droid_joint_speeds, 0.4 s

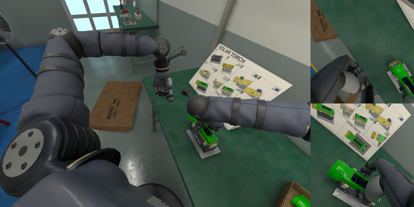R joints 98 1 -108 101 69 -96 134, 465 36 78, -2 0 -100, 84 -55 -2, 36, tips 14 19 124, 23 70 125, 2 69 123, -10 43 56, -22 42 51. L joints 110 58 -113 103 113 -80 99, 458 222 154, -39 -67 -63, -33 -54 77, 5, tips 15 -33 125, 16 -61 125, 6 -44 74, -10 -41 66, -21 -39 59. Torso joints 635. Base. Head 37 48. Camera 108 47 545, 54 40 -74, 60 -80 0

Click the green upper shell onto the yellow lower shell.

[0.02, 0.01, 0.02, 0.01, 0.02, -0.02, -0.01, 0.78, -0.002, -0.005, 0.005, 0.000, 0.003, 0.002, 0.000, 0.000, 0.000, 0.000, 0.000, 0.000, 0.000, 0.000, 0.000, 0.00, 0.00, 0.00, 0.00, 0.00, 0.00, 0.00, 0.95, 0.000, 0.000, 0.000, 0.000, 0.000, 0.000, 0.000, 0.000, 0.000, 0.000, 0.000, 0.000, 0.000, 0.000, 0.000, 0.000, 0.000, 0.000, 0.000, 0.00, 0.00]
